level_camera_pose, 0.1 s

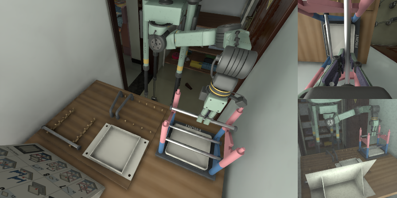R 213 437 291, 0 100 0, 40 0 92, 14. Base. Camera 643, 0 75 66, 100 0 0
R553609323500600500540500592014 B500500500

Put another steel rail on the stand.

R553610323500600500539500592000
